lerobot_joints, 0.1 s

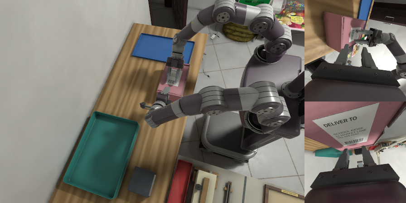R joints -6 48 18 79 -113 -56 44, 518 29 132, -1 76 -65, -100 -2 0, 40. L joints 19 35 45 53 -124 -82 -46, 512 152 190, 0 -86 -50, 1 -50 86, 40. Torso joints 696. Base. Camera 357 572 1056, 22 -37 -90, -94 -32 -11
{"right_j1.pos": -5.8, "right_j2.pos": 47.7, "right_j3.pos": 18.2, "right_j4.pos": 79.0, "right_j5.pos": -112.5, "right_j6.pos": -55.5, "right_j7.pos": 43.8, "right_grip.pos": 43, "left_j1.pos": 19.1, "left_j2.pos": 34.6, "left_j3.pos": 45.0, "left_j4.pos": 53.4, "left_j5.pos": -124.3, "left_j6.pos": -81.9, "left_j7.pos": -45.5, "left_grip.pos": 43, "t1.pos": 696.0, "forward.pos": 0.0, "left.pos": 0.0, "turn_left.pos": 0.0}

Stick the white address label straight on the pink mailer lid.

{"right_j1.pos": -1.2, "right_j2.pos": 43.9, "right_j3.pos": 17.9, "right_j4.pos": 82.0, "right_j5.pos": -116.3, "right_j6.pos": -58.6, "right_j7.pos": 43.8, "right_grip.pos": 54, "left_j1.pos": 19.1, "left_j2.pos": 34.5, "left_j3.pos": 45.1, "left_j4.pos": 53.5, "left_j5.pos": -124.3, "left_j6.pos": -81.8, "left_j7.pos": -45.6, "left_grip.pos": 43, "t1.pos": 696.1, "forward.pos": 0.1, "left.pos": 0.0, "turn_left.pos": 0.0}
